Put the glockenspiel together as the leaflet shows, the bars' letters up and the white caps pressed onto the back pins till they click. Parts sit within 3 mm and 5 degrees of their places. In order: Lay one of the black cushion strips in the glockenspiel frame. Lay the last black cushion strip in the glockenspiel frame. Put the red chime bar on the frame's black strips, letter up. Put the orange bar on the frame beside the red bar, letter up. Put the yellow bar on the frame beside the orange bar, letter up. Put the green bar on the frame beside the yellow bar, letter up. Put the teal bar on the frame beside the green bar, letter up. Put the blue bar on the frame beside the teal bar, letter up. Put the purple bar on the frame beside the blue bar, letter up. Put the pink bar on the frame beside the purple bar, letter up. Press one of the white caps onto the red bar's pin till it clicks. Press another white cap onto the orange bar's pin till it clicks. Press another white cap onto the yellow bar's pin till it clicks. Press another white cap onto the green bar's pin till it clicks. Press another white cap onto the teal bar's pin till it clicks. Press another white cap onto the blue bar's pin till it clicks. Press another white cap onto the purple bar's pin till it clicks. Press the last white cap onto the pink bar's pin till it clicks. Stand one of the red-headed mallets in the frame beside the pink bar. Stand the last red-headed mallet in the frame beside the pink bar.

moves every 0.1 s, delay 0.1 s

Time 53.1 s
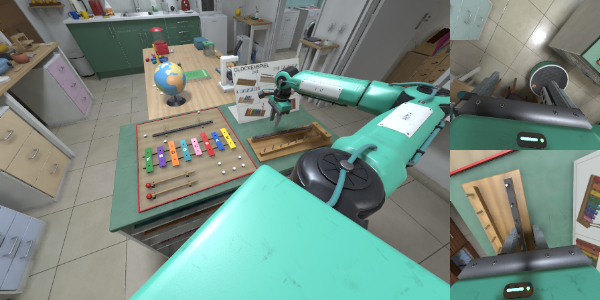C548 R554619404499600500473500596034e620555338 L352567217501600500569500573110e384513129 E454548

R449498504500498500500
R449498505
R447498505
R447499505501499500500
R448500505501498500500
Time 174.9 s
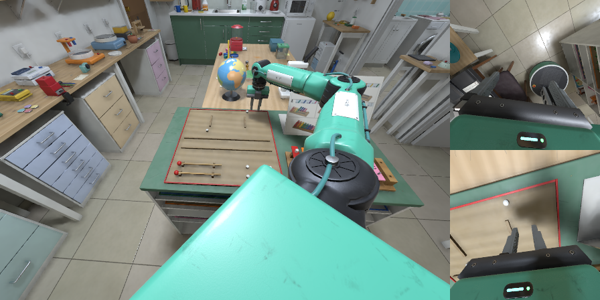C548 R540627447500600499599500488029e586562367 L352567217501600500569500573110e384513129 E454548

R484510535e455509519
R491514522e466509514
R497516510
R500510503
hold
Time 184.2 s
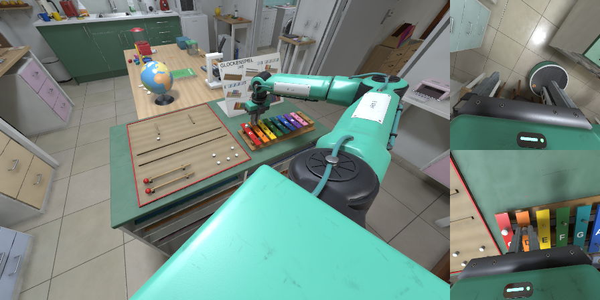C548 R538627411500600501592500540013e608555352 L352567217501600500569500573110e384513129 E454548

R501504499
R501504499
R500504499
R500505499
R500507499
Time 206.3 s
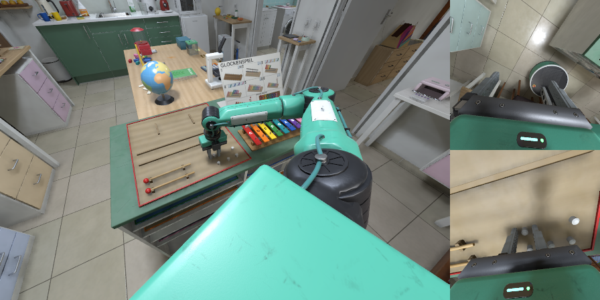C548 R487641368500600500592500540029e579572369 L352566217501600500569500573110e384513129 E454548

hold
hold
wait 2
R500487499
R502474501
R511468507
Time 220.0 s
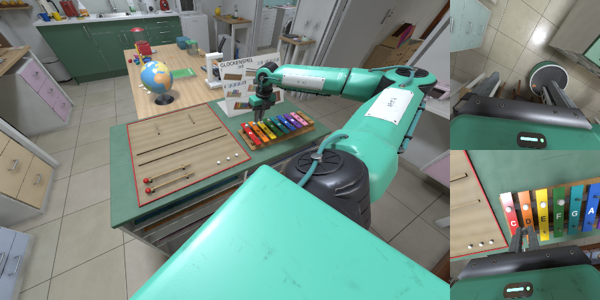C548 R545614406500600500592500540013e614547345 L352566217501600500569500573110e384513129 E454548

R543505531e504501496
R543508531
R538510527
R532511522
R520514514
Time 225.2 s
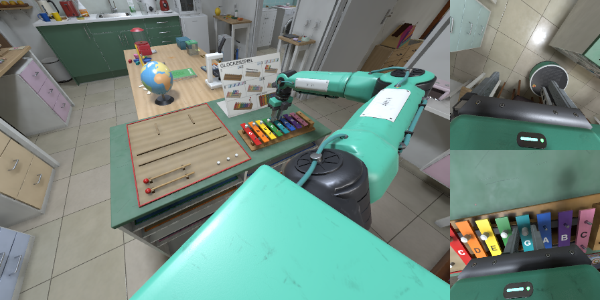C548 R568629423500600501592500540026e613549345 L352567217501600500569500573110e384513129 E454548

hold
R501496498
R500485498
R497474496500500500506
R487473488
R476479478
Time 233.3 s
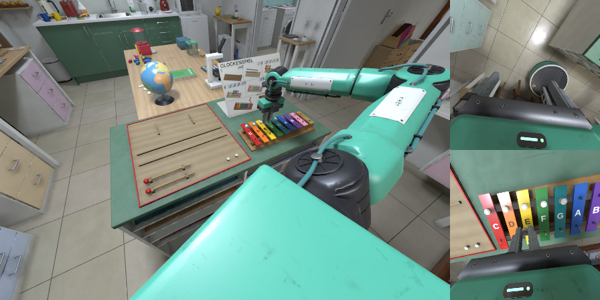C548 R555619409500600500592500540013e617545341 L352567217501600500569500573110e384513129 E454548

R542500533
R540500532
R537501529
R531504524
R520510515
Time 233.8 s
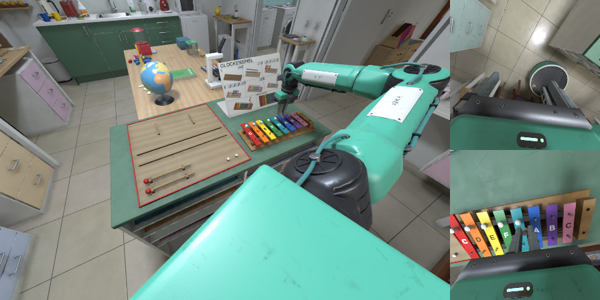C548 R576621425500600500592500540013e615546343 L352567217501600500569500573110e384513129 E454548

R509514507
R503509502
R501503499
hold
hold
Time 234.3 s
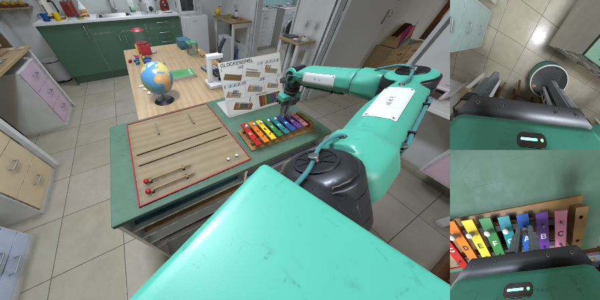C548 R579625427500600500592500540013e614547344 L352567217501600500569500573110e384513129 E454548

hold
hold
R499498499
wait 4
R500501498
R500503498
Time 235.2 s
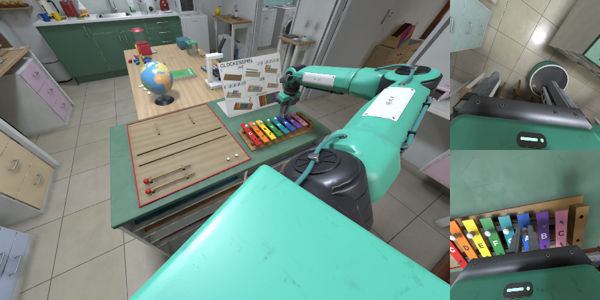C548 R579625427500600500592500540013e614547344 L352567217501600500569500573110e384513129 E454548

R501504499
R501504499
R500504499501499500500
R499503499
R500503499
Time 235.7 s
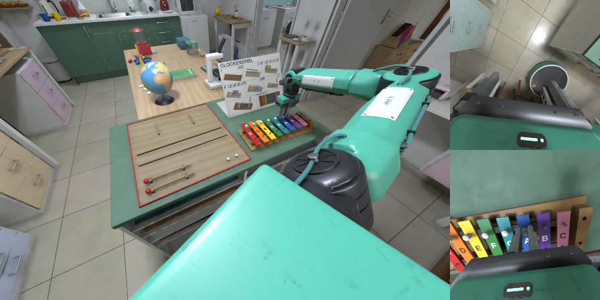C548 R579628427500600501591499540013e614547344 L352567217501600500569500573110e384513129 E454548

R500504499
R500504499
R500504499
R500506499
R500508499
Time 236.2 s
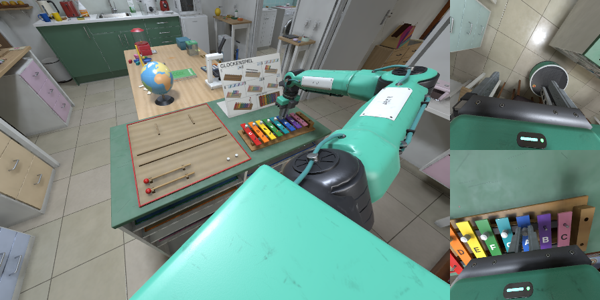C548 R579629428500600502592499540013e614547345 L352567217501600500569500573110e384513130 E454548

R501500500500500500500
R500499499
hold
hold
R500499499500500500500
hold
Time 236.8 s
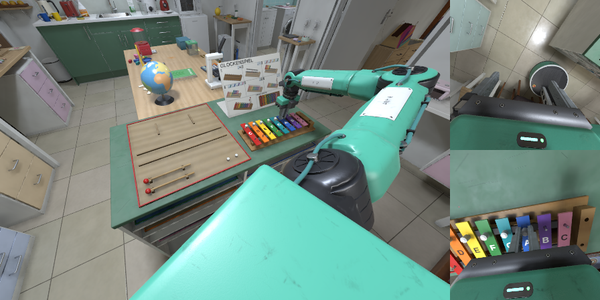C548 R579629427500600501592499540013e614547345 L352567217501600500569500573110e384513129 E454548

hold
hold
R500497499500500500500
hold
hold
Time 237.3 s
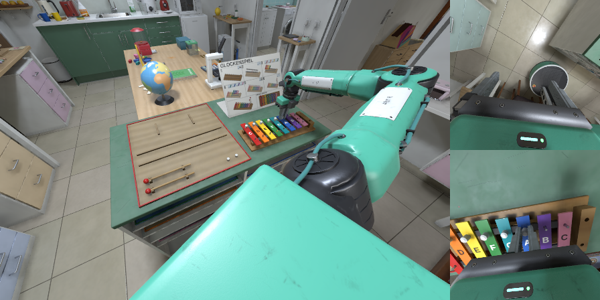C548 R579629427500600500592500540013e613547345 L352567217501600500569500573110e384513129 E454548

hold
R500497499500500500513
hold
hold
hold
hold
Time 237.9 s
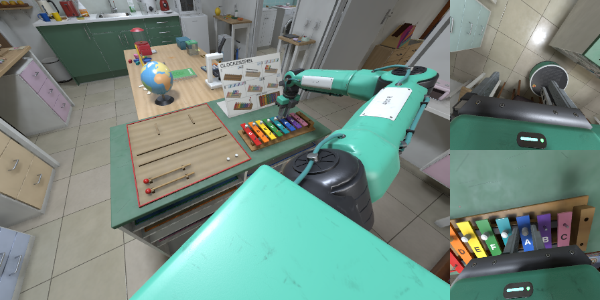C548 R579629427500600500592500540026e614548345 L352567217501600500569500573110e384513129 E454548

hold
R500487498
R498475496501500500506
R488474488
R476480478500500500500
R467488471
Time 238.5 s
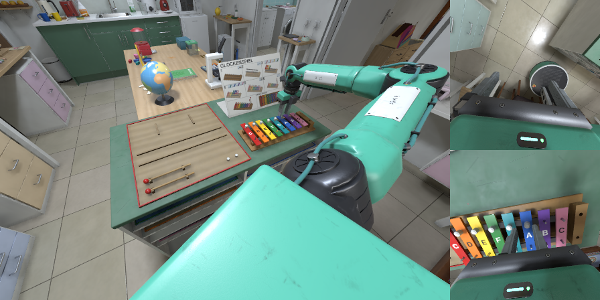C548 R575620424500600501592499540032e616544342 L352567217501600500569500573110e384513129 E454548

R462495467
R460499464
R460499464
R460501464e498504503
R461503465e496507506
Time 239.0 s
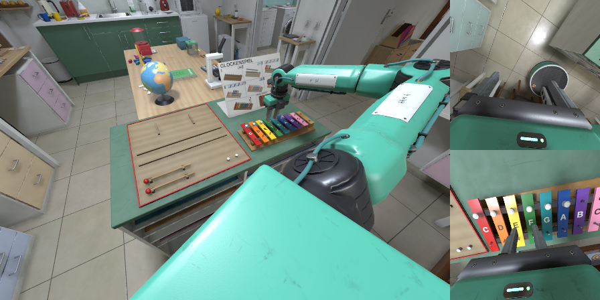C548 R554618406501600501592499540032e617543340 L352567217501600500569500573110e384513129 E454548

R460504465e494509509
R460505465e491511512
R461507465
R461509465
R461508466
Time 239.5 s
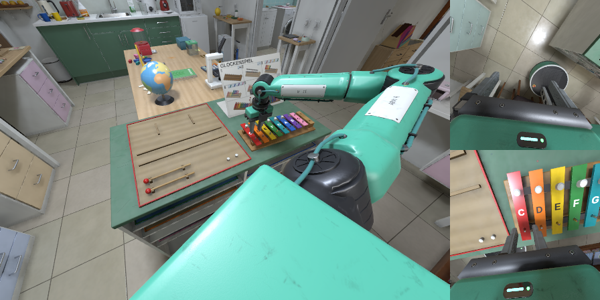C548 R531622387501600501592499540032e612549347 L352567217501600500569500573110e384513129 E454548

R462508466
R462509465
R462510466
R466509471
R472510476
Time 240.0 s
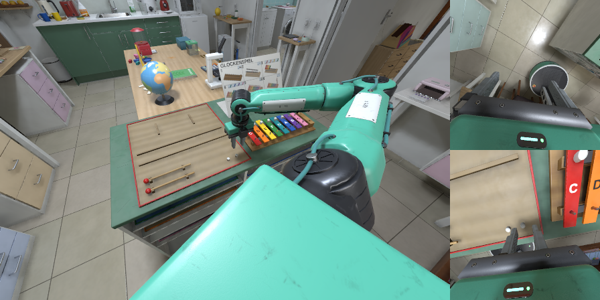C548 R510627368500600501592499540032e600561358 L352567217501600500569500573110e384513129 E454548

R483514484
R493516491
R499510497
hold
hold
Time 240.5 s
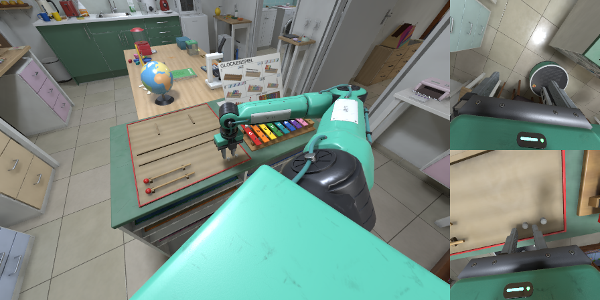C548 R503634363500600501592499540032e595566361 L352567217501600500569500573110e384513129 E454548

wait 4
R501500500
hold
hold
hold
R501500499
R501502499
R501504500499501500500
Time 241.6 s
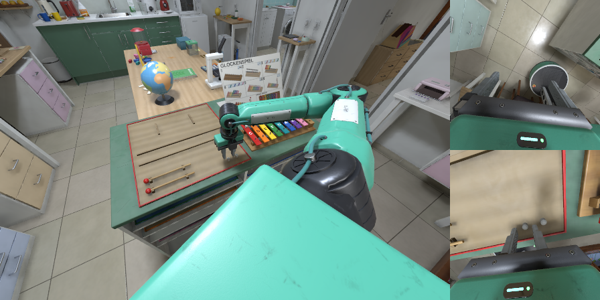C548 R503634363500600501592499540032e595566361 L352567217501600500569500573110e384513129 E454548

R501504500
R501504499
R501504499
R501505500
R500505500
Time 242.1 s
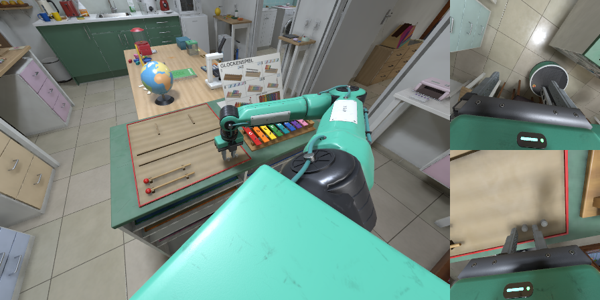C548 R504637363500600500592500539032e595567361 L352567217501600500569500573110e384513129 E454548

R500504499
R500504499
R501504499
R501504500
R501504500e499499501
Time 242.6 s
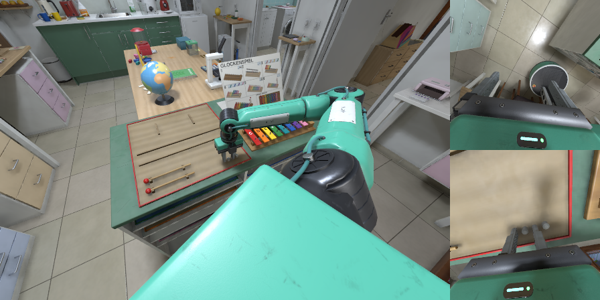C548 R504640363500600500592500539032e595568361 L352567217501600500569500573110e384513129 E454548

R501504499e497497502
R500504499e499501501
R501499499e500501500
hold
hold
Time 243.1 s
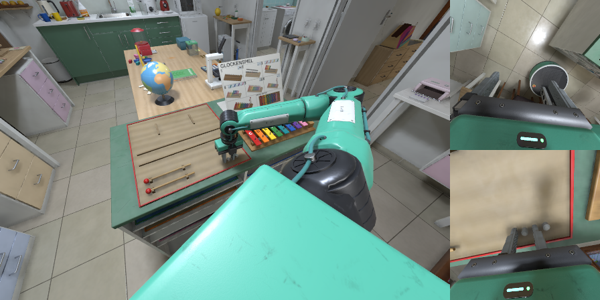C548 R504641363500600500592500539032e595567361 L352567217501600500569500573110e384513129 E454548

hold
hold
R500499500
R500499500500500500468
hold
hold
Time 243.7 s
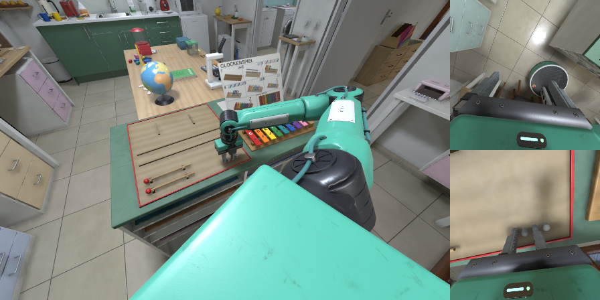C548 R504641363500600500592500539014e595568361 L352567217501600500569500573110e384513129 E454548

hold
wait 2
R501488499
R502475501
R510469507
R520470514
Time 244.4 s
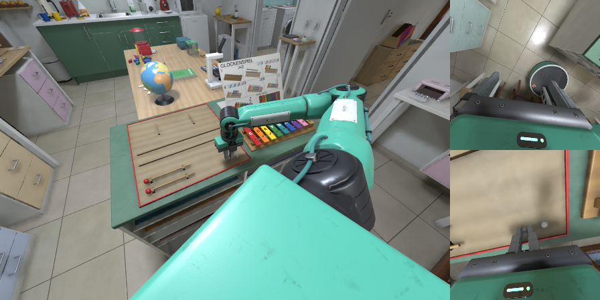C548 R504634363500600500592500540013e597564360 L352567217501600500569500573110e384513129 E454548

R530477523
R538486530
R540490532
R541491532501500500500
R542491533
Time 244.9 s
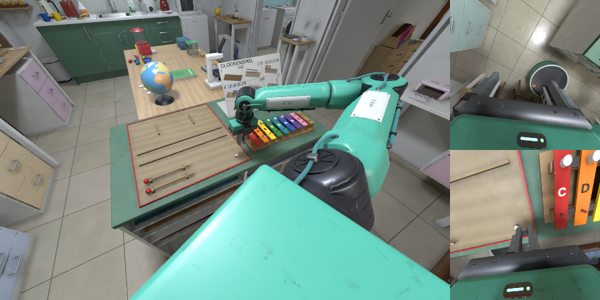C548 R523624378500600500592500539013e611550348 L352567217501600500569500573110e384513129 E454548

R541491532
R541492532e512489485
R542493532
R541495532
R542496532
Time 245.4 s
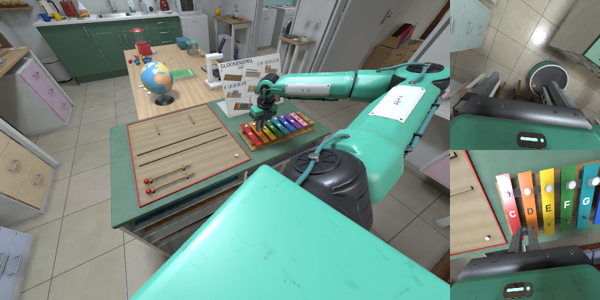C548 R546621397500600500592500540013e617543340 L352567217501600500569500573110e384513129 E454548

R541497532
R542497533
R541498532
R541499532
R541500532e497507505
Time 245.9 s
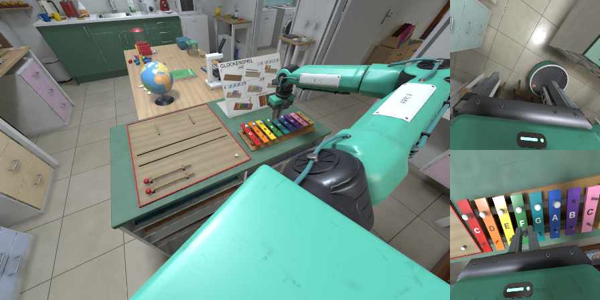C548 R568620415500600500592500539013e617542339 L352567217501600500569500573110e384513129 E454548

R540500531501499500500e496510507
R537501529
R531503524
R519509515
R508514507
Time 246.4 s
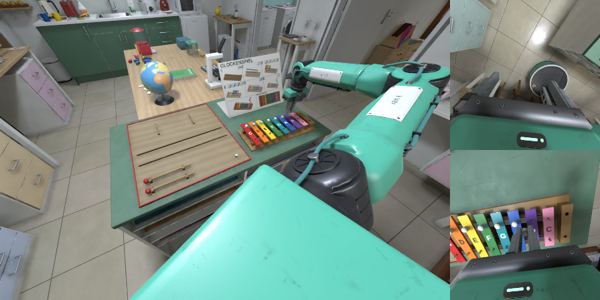C548 R588621430499600500592500540013e614546343 L352567217501600500569500573110e384513129 E454548

R502510501
hold
hold
hold
hold
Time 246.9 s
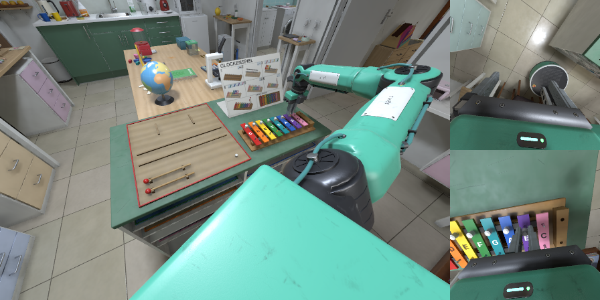C548 R589625431500600501592500540013e614547344 L352567217501600500569500573110e384513129 E454548

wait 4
R500500499
R500502499500501500500
R500503498
R500503498
R500503499
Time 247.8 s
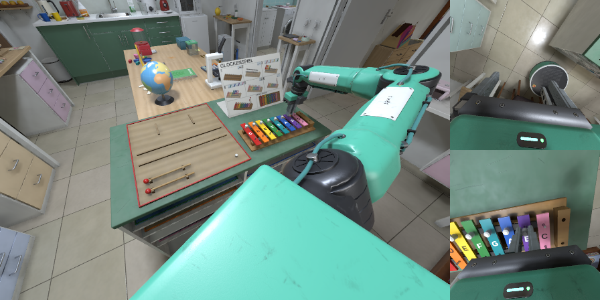C548 R589626431500600501592500540013e614547344 L352567217501600500569500573110e384513129 E454548

R500504499
R500504499
R500503499
R500503499
R500503499
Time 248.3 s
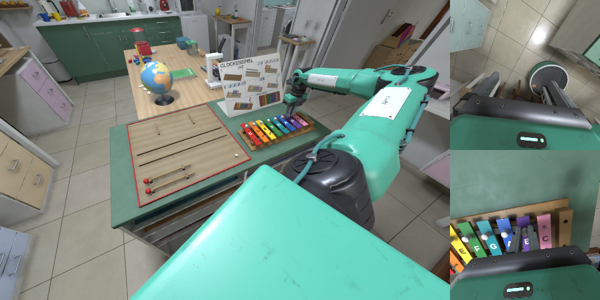C548 R589629431500600501592500539013e613547345 L352567217501600500569500573110e384513129 E454548

R500504499
R500506499
R500508499
R501500500500500500500
R500500499
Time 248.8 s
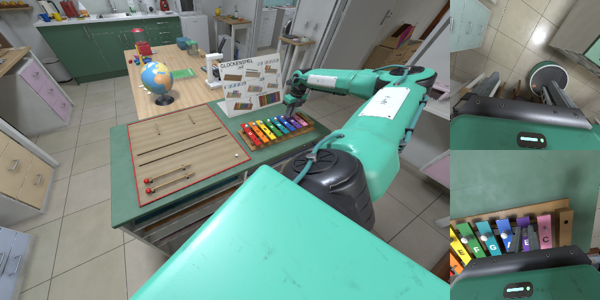C548 R589629432500600501592500539013e613548346 L352567217501600500569500573110e384513130 E454548

hold
hold
hold
hold
R500498498
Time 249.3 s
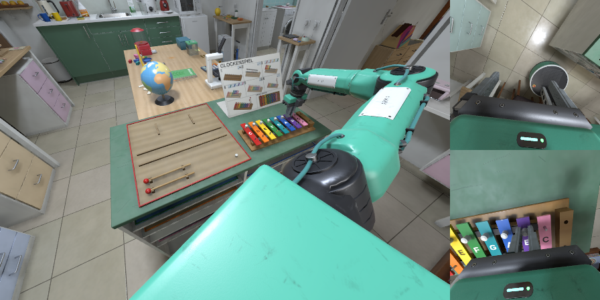C548 R589629432500600501592500539013e613547345 L352567217501600500569500573110e384513129 E454548

R500497498
hold
hold
hold
R500497498500500500513
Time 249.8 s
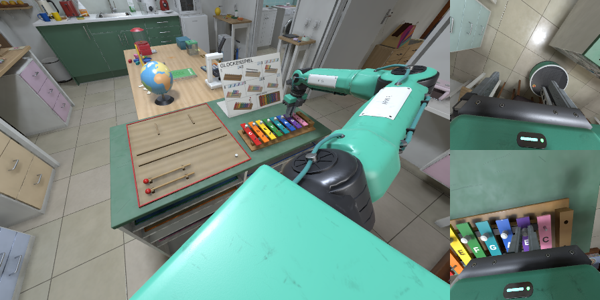C548 R589629431500600501592500539013e613547345 L352567217501600500569500573110e384513129 E454548

hold
hold
hold
hold
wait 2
R499486499
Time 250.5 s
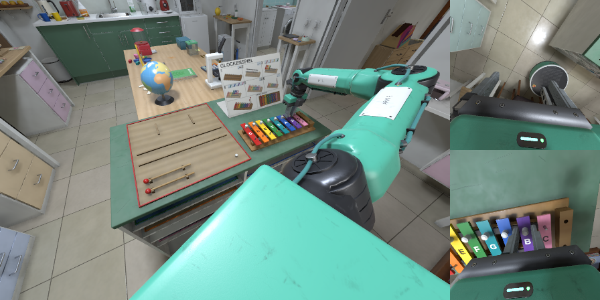C548 R589629431500600501592500539026e614547345 L352567217501600500569500573110e384513129 E454548

R497474497500500500506
R488472488
R476477478
R466483471
R461488467
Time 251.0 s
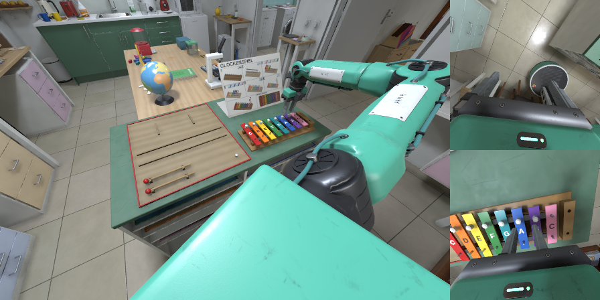C548 R579617423500600501592499539032e617542340 L352567217501600500569500573110e384513129 E454548

R460491465
R459492465499499500500e503499496
R459494465e501502499
R458497465e500503501
R460500465
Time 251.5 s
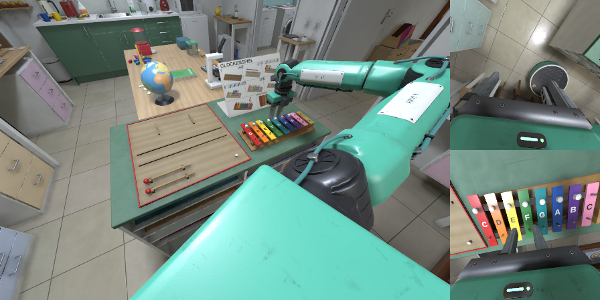C548 R556614404501600501592499540032e619540337 L352567217501600500569500573110e384513129 E454548

R459503465
R460507465
R460510465
R461513466
R461516466
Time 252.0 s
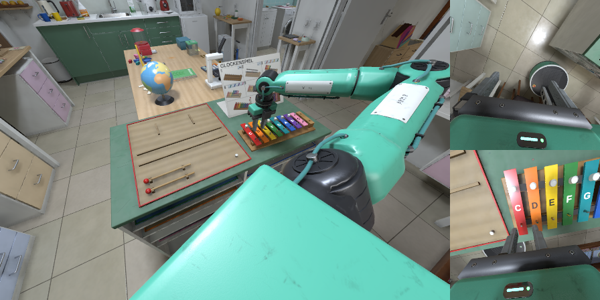C548 R534618386501600501592499540032e615545343 L352567217501600500569500573110e384513129 E454548

R462517467
R463518469
R467518472
R473517476
R483517485
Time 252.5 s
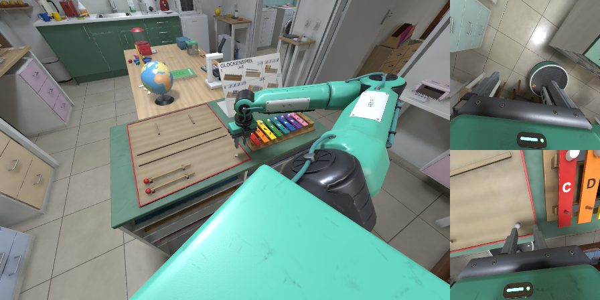C548 R515629370501600501592499540032e605557354 L352567217501600500569500573110e384513129 E454548

R492518492
R498511497499500500500
R501503499
hold
R501499499
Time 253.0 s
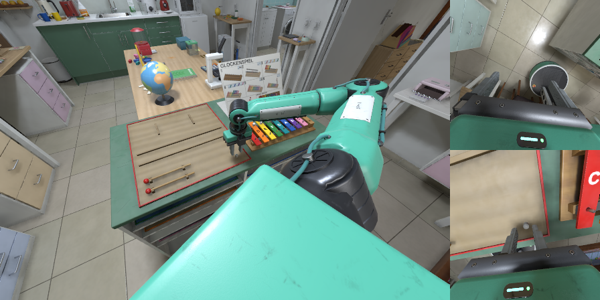C548 R513634368501600500592499540032e603560356 L352567217501600500569500573110e384513129 E454548

hold
R501501500
R502503500
R502504500501500501500
R502504500
R501505499
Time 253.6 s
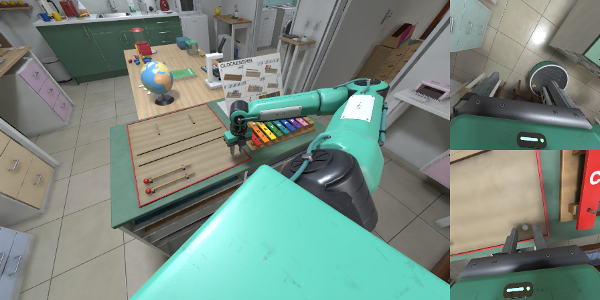C548 R513635368500600501592500540032e603559355 L352567217501600500569500573110e384513129 E454548

R501505499
R501504500
R501504500
R501505499
R500505499
